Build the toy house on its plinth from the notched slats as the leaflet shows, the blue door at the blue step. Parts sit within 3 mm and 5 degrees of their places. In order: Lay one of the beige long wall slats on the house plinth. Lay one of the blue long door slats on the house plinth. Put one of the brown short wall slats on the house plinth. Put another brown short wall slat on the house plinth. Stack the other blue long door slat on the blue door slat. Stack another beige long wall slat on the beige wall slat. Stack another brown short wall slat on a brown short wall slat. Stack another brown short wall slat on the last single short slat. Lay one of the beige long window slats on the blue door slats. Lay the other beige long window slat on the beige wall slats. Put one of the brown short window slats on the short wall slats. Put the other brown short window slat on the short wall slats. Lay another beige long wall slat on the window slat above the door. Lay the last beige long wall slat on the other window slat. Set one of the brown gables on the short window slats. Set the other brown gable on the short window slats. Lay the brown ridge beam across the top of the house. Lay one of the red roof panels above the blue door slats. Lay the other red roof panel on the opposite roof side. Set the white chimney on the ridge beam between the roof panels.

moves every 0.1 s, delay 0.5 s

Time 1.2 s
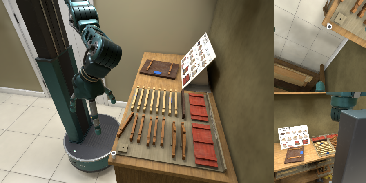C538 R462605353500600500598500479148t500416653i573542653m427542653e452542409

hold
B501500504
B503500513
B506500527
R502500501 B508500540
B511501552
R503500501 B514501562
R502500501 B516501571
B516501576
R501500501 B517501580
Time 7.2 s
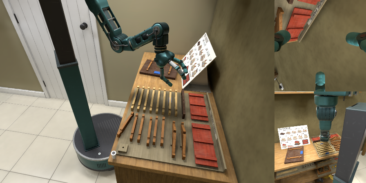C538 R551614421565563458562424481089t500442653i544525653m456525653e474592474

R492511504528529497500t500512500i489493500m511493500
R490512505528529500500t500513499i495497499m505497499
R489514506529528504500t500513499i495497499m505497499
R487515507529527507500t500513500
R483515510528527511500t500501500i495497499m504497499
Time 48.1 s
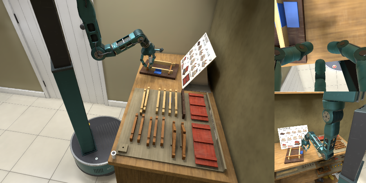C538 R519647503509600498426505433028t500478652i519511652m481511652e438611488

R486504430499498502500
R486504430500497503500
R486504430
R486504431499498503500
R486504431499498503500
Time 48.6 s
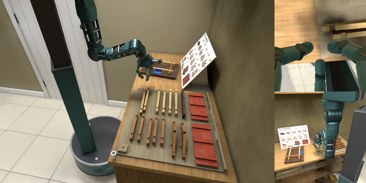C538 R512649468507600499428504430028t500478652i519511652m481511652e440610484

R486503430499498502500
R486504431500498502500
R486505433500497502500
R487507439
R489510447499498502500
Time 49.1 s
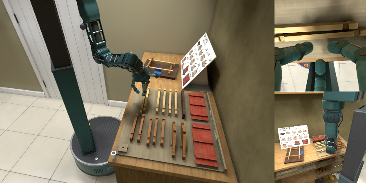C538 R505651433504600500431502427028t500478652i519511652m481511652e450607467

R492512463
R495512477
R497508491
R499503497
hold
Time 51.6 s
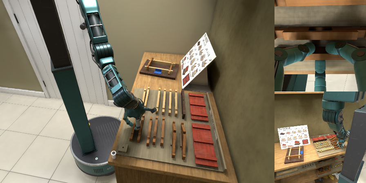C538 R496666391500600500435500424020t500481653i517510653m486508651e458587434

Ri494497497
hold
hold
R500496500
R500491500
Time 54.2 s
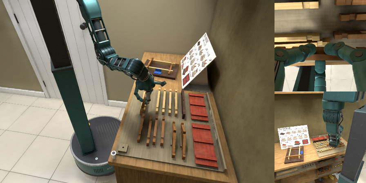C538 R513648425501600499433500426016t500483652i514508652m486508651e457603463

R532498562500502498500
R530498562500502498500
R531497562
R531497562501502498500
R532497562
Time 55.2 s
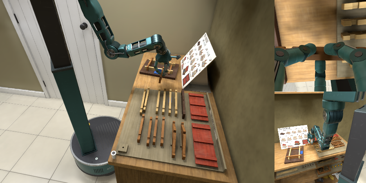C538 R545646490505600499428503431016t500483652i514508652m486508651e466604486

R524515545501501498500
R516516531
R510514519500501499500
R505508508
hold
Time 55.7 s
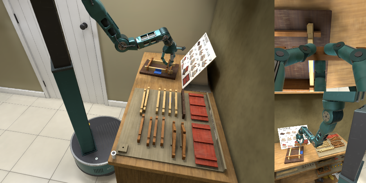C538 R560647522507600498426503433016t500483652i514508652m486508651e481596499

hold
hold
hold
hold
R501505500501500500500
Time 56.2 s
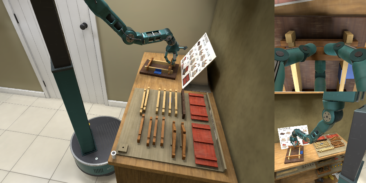C538 R566654534508600498425504434016t500484652i514508652m486508651e486591504

R501509501501500501500
R501510501
R501508501
R500507500
R500505500
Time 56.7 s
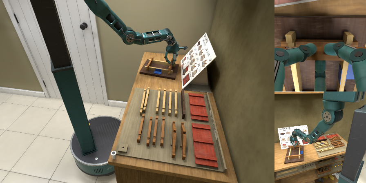C538 R567654534508600498425505434016t500484652i514508652m486508651e486591504

R500505500
R500504500
R500503500
hold
hold
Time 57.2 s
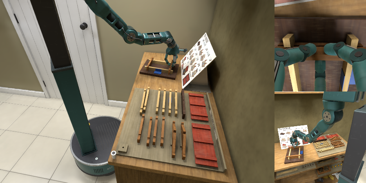C538 R567659534507600499425504434016t500484652i514508652m486508651e487590504

Rt500499500i501501500m506497497
Ri501500500m502499499
Rm499500500
Rt500499500i501500500m499501500
Rt500498500i501501500m499501500
Rt500498500i502501500m498501500
Rt500497500i503502500m498501500
R500497500t500498500i502501500
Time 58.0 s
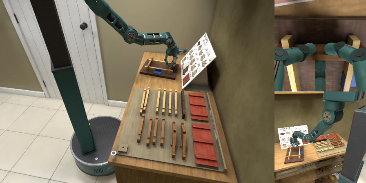C538 R567660534507600499425504434018t500482652i515509652m485509651e488590504

R501486500t500499500m501500500
R500476495500502500500t500499500i501501500m500500501
R496471477501506501500m499501501
R491474457501511501500t500499500
R488479442501516501500i501501500
R486487434501518502500
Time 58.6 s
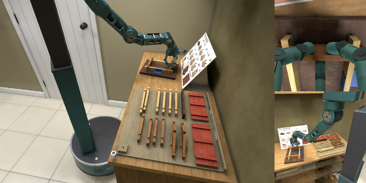C538 R567659534507600499425504434025t500479652i518510652m482510651e487590504

R486496431501519502500
R486504430501519502500m499501500
R486508430501519502500
R485509431500519502500
R485508431500519502500
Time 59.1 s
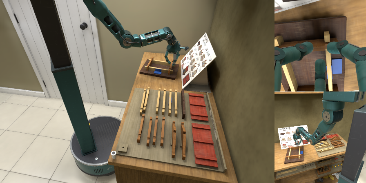C538 R564646516506600499415505448027t500478652i519511652m482511652e479597494

R486508431500519502500
R487508431500519501500
R486510433499518501500
R487512440499516501500
R490514450499514501500
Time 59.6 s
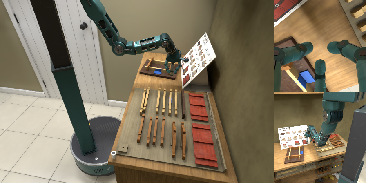C538 R556649480503600500402503479028t500478652i519511652m481511652e472602482

R493515465500510501500
R495514479500506501500
R498508491
R500502497
R500500500499500500500
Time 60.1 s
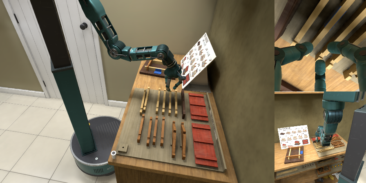C538 R550654447501600500401501511028t500478652i519511652m481511652e470601472

hold
hold
R502506502
R503513503
R502515502
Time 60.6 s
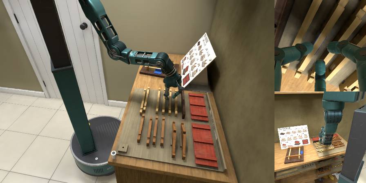C538 R548658439500600500402500518028t500478652i519511652m481511652e471600470

R501514501
R500511500
R500507500
R500503499
R501501500
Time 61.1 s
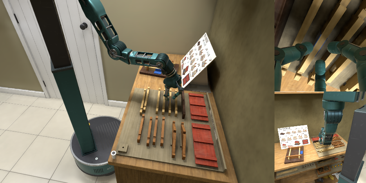C538 R549662439500600500402500518028t500478652i519511652m481511652e472600470

hold
hold
hold
Rt500504501i498499500m502499500
Rt500509498
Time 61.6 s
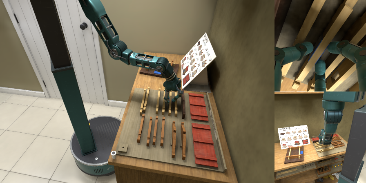C538 R549666439500600500402500518028t500478652i519511652m480511652e472600470

Rt500510497
Rt500511495i498499500m502499500
Rt500511496i497498500m504498500
Ri496497500m504498501
Ri495497499
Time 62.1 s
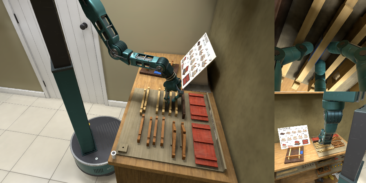C538 R549666439500600500402500518026t500480653i519511652m481511652e472600470

Ri494496498m506497499
Ri493496497m506497497
hold
hold
R500497500
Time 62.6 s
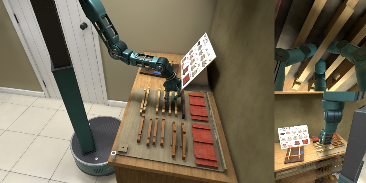C538 R549666439500600500402500518023t500484652i519511654m481511654e472600470

R499492500
R500486500
R500482500
R500481500
R500483500
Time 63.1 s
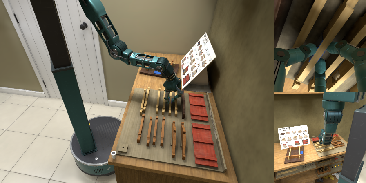C538 R549666439500600500402500518022t500484652i518510653m482510654e472600470

R500490500
hold
hold
R499492509500496500500
R498485520500490500500
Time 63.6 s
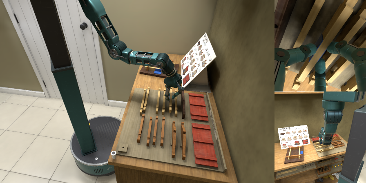C538 R549658439500600500402500518022t500484652i518510653m482510654e471600470

R497482537500483500500
R495484550500477500500
R494486561500472501500
R494488567500469501500
R494490569500467501500
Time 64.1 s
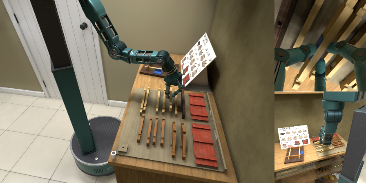C538 R549654442500600500401500515022t500484652i518510653m482510654e471601472

R493491570500467501500
R494490570500467501500
R493491570500467501500
R494495570501467501500
R494499568501468501500
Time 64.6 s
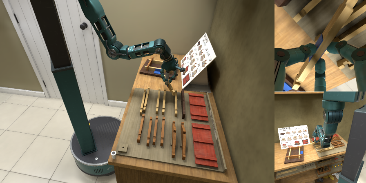C538 R546647470500600499405500469022t500484652i518510653m482510654e466604481

R495507561501472501500
R495513552500476501500
R497516538501483501500
R498514523501489501500
R499509510
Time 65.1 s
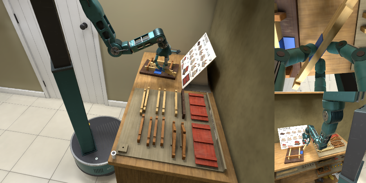C538 R542643505500600497438498422022t500484652i518510653m482510654e468603491

R500503503
hold
hold
R501504500500499499500
R501508501
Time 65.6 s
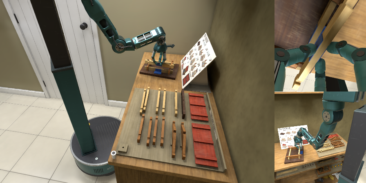C538 R540650526499600497467497406022t500484652i518510653m482510654e471602496

R501509501
R501507501501500500500
R500506500
R500506500
R500505500
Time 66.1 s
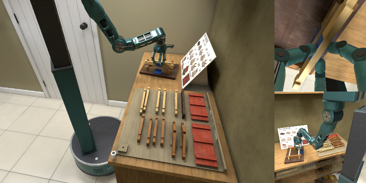C538 R540651526500600497467497406022t500484652i518510653m482510654e471602496

R500505500
hold
hold
hold
Rt500508497i500500499m501500499
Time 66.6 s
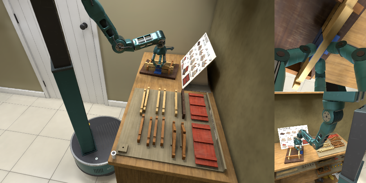C538 R541655526500600498467498406022t500484652i518510653m482510654e471602496

Rt500503499i500500499
Rt500499500i501500500m499500500
Rt500499500
Rt500498499i501501500m498501500
Rt500498499i502501500m497501500
Rt500497500i504502500m496502500
R500498500
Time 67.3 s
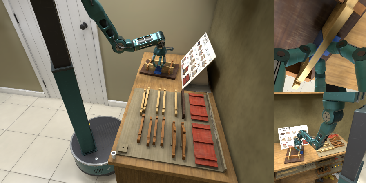C538 R541656527500600498467498405023t500483653i518511653m481511653e471602496

R500488500t500498500i501501500m499500500
R500479495500502500500i499499500m502499500
R500474481500509500500i498499499m503499499
R498477464500517500500i498499499
R498487448500524500500
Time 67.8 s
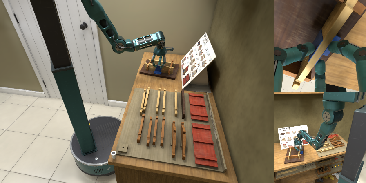C538 R541656526500600498467498405030t500479652i521512653m478513653e471602496

R498498440500528500500
R498505436500530500500
R499507437500531499500
R499508437499531499500
R499508436499530500500
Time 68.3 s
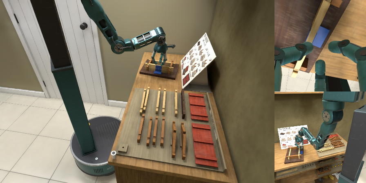C538 R540646517500600499452499412029t500478652i520512652m480512653e468604492

R499508436499530500500
R499508437500530500500
R498509437500530500500
R499510439499529499500
R499512447499525499500
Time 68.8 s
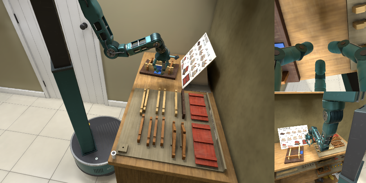C538 R540648484500600500414500449029t500478652i520512652m480512653e461606483

R499514457499520500500
R499514470499514500500
R500512482499509500500
R500507492
hold
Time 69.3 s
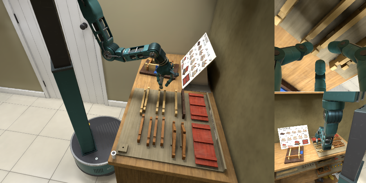C538 R539653452500600501400500500029t500478652i520512652m480512653e461605476

hold
R500500501
hold
R501502501
R502508502
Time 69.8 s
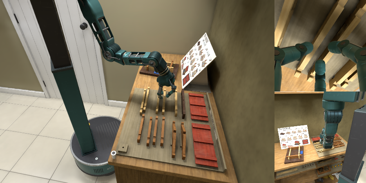C538 R539658440500600500402500518029t500478652i520512652m480512653e463604473

R503514502
R502516501
R501514501
R500510500
R501507500
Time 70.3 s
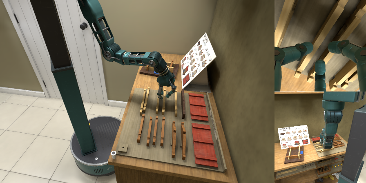C538 R539659441500600500402500518029t500478652i520512652m480512653e463604473

hold
hold
R500500500
hold
Rt500504501i496498500m504497500
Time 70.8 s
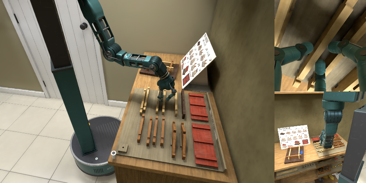C538 R540666441500600500402500518029t500478652i520512652m480512653e463604473

Rt500509498
Rt500510497i496498500
Rt500511496
Rt500510496i496498500m503498499
Ri495497499m505497498
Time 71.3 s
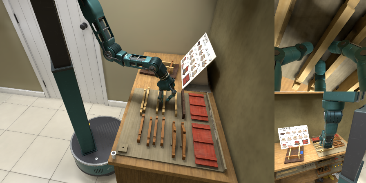C538 R540666441500600500402500518029t500478652i520512652m480512653e464604473

Rm506496498
Ri493496497m507496497
Rm507496497
Ri493496496m507496496
hold
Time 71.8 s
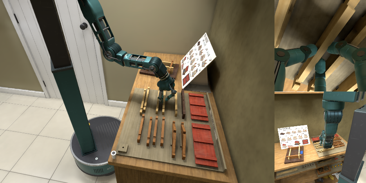C538 R540666441500600500402500518019t500486651i517510654m483510653e464604473

hold
R500496500
R500491500
R500486500
R500482500
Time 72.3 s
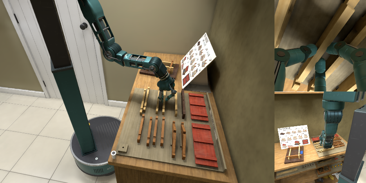C538 R540666441500600500402500518017t500485652i515509652m485509652e464604473

R500481500500501500500
R500483500
R500490500
hold
hold
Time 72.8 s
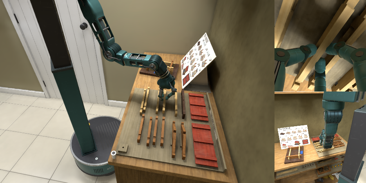C538 R540661441500600500402500518017t500485652i515509652m485509652e463604473

hold
R501492509500497500500
R502484520500493500500
R503480536500487500500
R504480549500482500500
R505481560500478500500
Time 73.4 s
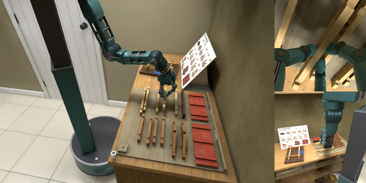C538 R540657441500600500402500519017t500485652i515509652m485509652e464604473

R506483565500476500500
R506485568501475500500
R506485569501475500500
R507485568501476500500
R507486569501475500500
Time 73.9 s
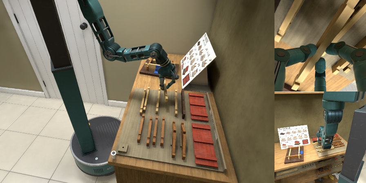C538 R542648457501600499400501498017t500485652i515509652m485509652e463605479

R507490569501475500500
R506494570501475500500
R507497569501475500500
R507499569501475500500
R506506569501475500500
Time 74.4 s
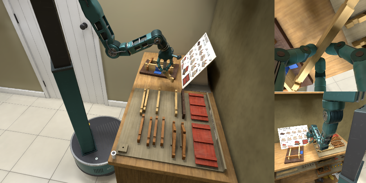C538 R544641492501600500410501456017t500485652i515509652m485509652e467604488

R506513566501476499500
R505519559501479499500
R505522549501483499500
R504521533501488499500
R503517519501492499500
